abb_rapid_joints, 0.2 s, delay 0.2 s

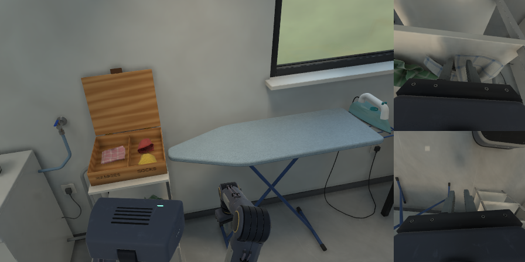R joints -15 11 -27 105 -17 63 -14, 400 -317 732, 0 0 -100, -18 98 0, 20. L joints -19 69 -35 63 21 24 -9, 728 168 559, 51 0 -86, 0 100 0, 30. Torso joints 229. Base. Camera -374 -90 1745, 84 -13 -53, -20 -98 -7
T_ROB_R: MoveAbsJ [-15.5,10.6,-26.8,104.6,-16.8,62.9,-13.8], vmax, fine, tool0;
T_ROB_R: g_MoveTo 19.8;
T_ROB_L: MoveAbsJ [-19.0,68.5,-34.8,63.2,20.7,24.1,-9.1], vmax, fine, tool0;
T_ROB_L: g_MoveTo 29.6;
Set_torso [228.8];
Set_base [0.0,0.0,0.0];

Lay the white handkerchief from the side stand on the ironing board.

T_ROB_L: MoveAbsJ [-18.8,68.9,-34.7,63.1,20.7,23.9,-9.1], vmax, fine, tool0;
